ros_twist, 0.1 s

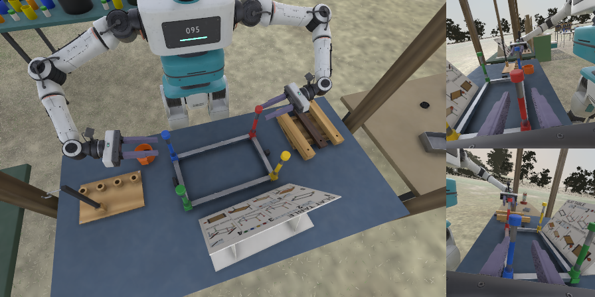R 430 -221 174, 7 98 -18, 100 -7 0, 46. L 372 240 178, 9 -96 -25, -100 -10 1, 46. Base. Camera 880 -90 854, -48 15 -86, 25 97 3

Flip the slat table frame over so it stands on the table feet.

right_twist: {linear: {x: -0.034, y: 0.031, z: -0.005}, angular: {x: 0.49, y: -0.02, z: 0.48}}
right_gripper: {position: 0.046}
left_twist: {linear: {x: 0.000, y: 0.000, z: 0.000}, angular: {x: 0.00, y: 0.00, z: 0.00}}
left_gripper: {position: 0.046}
cmd_vel: {linear: {x: 0.000, y: 0.000}, angular: {z: 0.00}}
